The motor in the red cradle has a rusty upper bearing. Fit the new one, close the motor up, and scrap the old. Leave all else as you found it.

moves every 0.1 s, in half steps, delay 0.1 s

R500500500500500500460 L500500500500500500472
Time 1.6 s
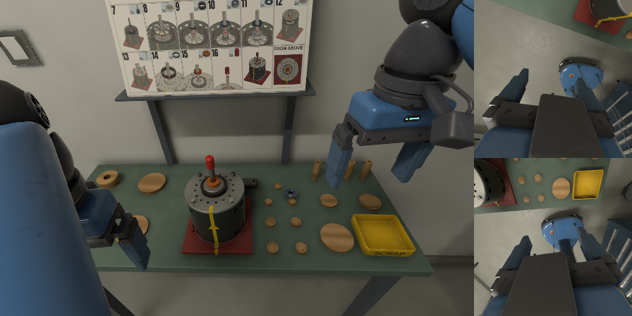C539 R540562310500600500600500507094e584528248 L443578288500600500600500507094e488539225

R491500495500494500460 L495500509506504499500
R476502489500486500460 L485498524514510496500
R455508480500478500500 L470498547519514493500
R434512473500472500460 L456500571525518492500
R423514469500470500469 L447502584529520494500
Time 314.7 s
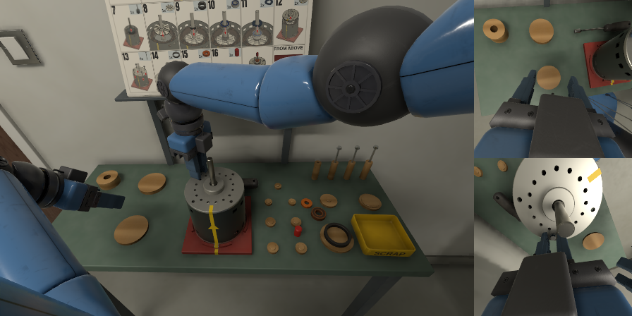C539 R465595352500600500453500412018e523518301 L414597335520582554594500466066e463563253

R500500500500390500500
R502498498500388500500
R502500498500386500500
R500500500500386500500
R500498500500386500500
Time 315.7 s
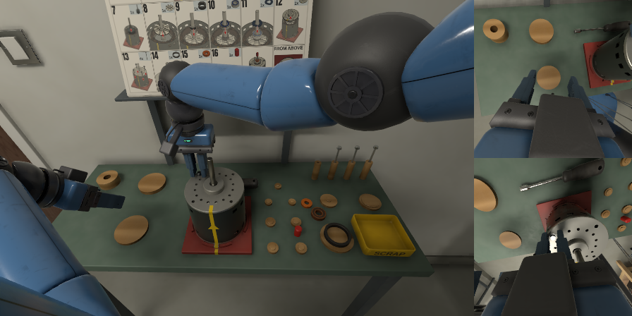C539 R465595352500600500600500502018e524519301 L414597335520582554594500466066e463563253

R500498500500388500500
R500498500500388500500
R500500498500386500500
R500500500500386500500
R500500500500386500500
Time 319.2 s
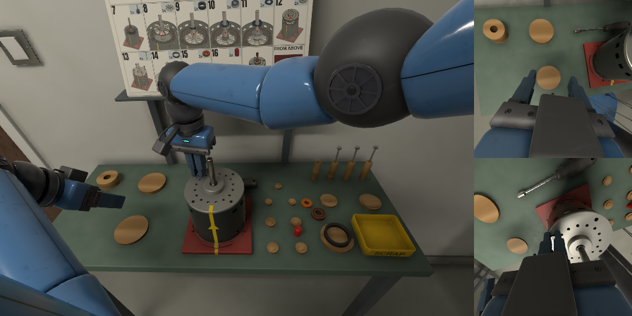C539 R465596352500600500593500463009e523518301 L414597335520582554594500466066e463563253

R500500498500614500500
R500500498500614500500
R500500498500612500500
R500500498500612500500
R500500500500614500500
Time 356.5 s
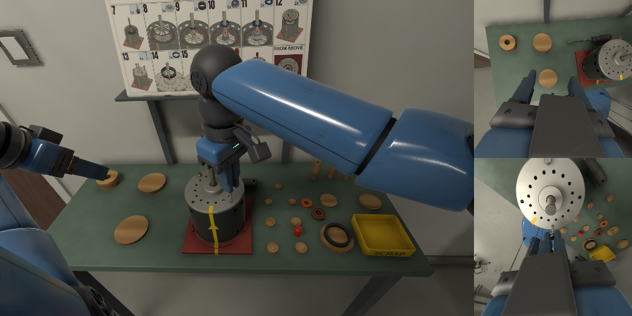C539 R486586330500600502565499576009e547530278 L414574335520582554594500466066e463541253

R500540500
R500524500
R500516500
R500512500
R500508500
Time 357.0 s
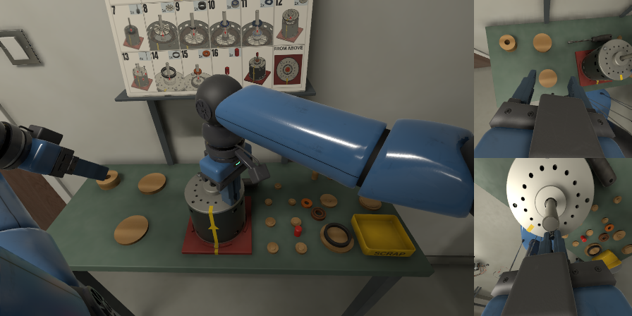C539 R486594330500600502565499576009e547530278 L414574335520582554594500466066e463541253

hold
hold
R500504498498546500500
R500504498498592502500
R500504498500608502500
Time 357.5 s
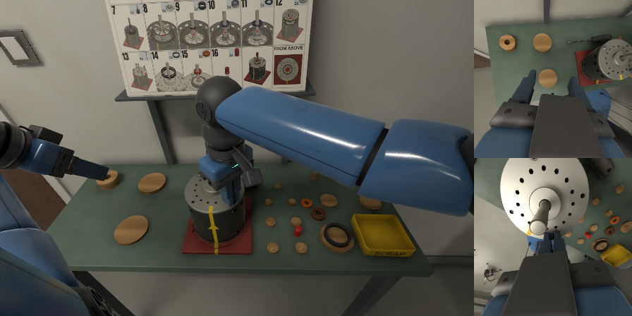C539 R486595330500600501581499558009e547529278 L414574335520582554594500466066e463541253

R502504498500610502500
R502504500500610502500
R502504500498608502500
R502504500498608502500
R502504498500610502500
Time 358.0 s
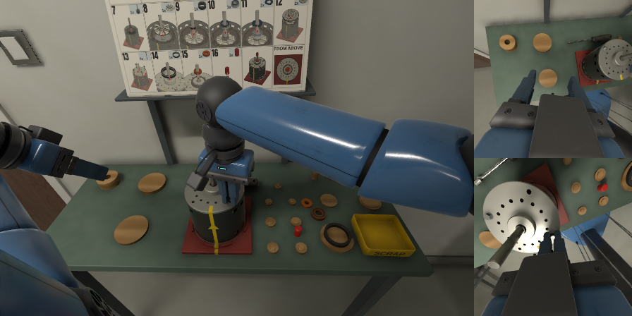C539 R486595330500600501592501460009e547529278 L414574335520582554594500466066e463541253

R502504498500612502500
R502504498500610502500
R502504498498610502500
R502504498498610502500
R502504498500610500500
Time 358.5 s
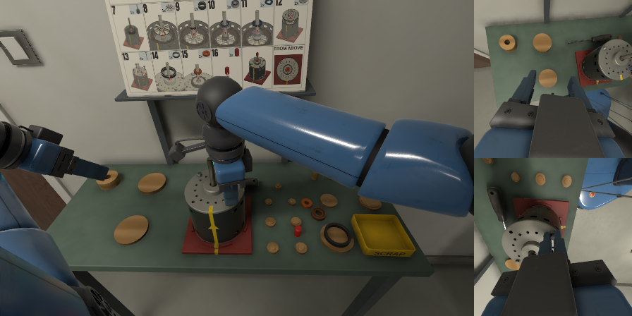C539 R485595330499600502511502401009e547530278 L414574335520582554594500466066e463541253

R502504498500602500515
R502504498500564500509
hold
hold
hold
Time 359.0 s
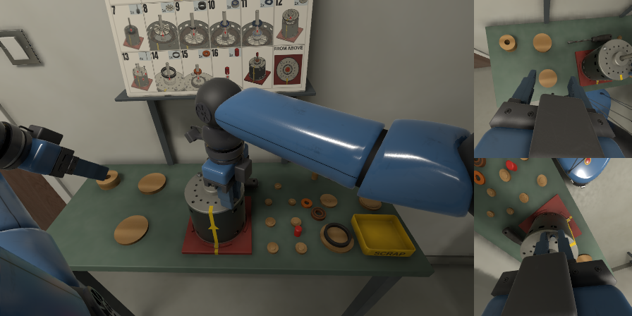C539 R486596330500600502453502412024e547529278 L414574335520582554594500466066e463541253

R502498500498500500500
R502496500496492501500
R500496500498452500500
R500498500500410500500
R500500500500390500500
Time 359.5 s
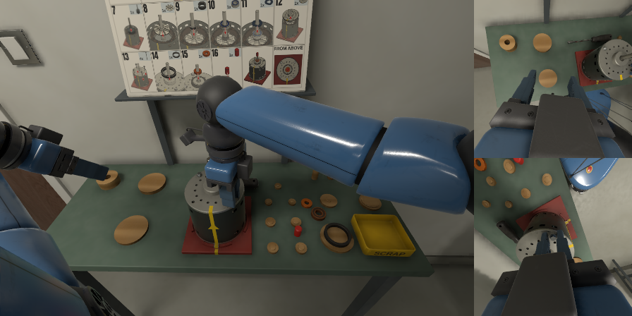C539 R486595330500600500477500403018e547529278 L414574335520582554594500466066e463541253

R500500500500388500500
R500500500500386500500
R500500500500386500500
R500500500500388500500
R500500500500386500500
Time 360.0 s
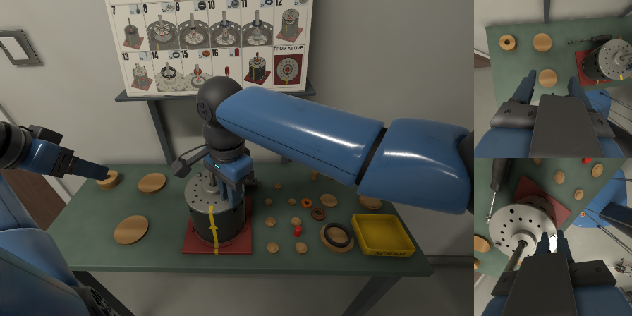C539 R486595330500600500576500435018e547529278 L414574335520582554594500466066e463541253

R500498500500386498500
R502498500500388498500
R500500498500388500500
R500500498498386500500
R500500500500386500500
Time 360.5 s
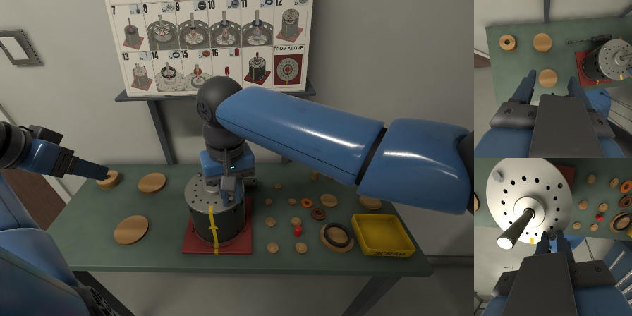C539 R486595330500600500596500526018e547529278 L414574335520582554594500466066e463541253

R500500500500386500500
R502500500500388500500
R500498500500388500500
R500500500500386500500
R500500500500386500500
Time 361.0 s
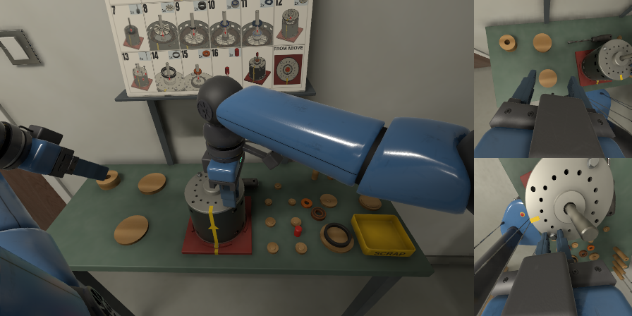C539 R486595330500600500510500599018e547529278 L414574335520582554594500466066e463541253

R500498500500388500500
R500498500500388500500
R500500500500386500500
R500500500502386500500
R500500500502386500500
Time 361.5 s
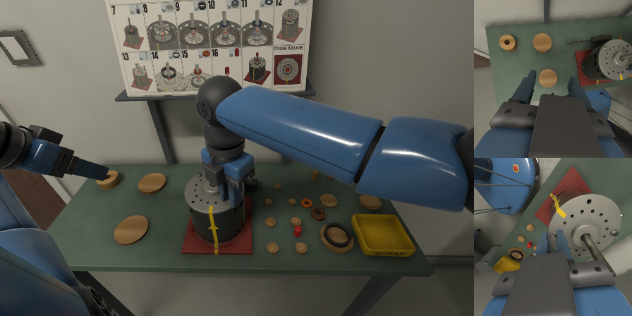C539 R486595330500600500417500555018e546529279 L414574335520582554594500466066e463541253

R502500498500396500482
R502498498500436500500
R500498500500478500500
R500500500
hold
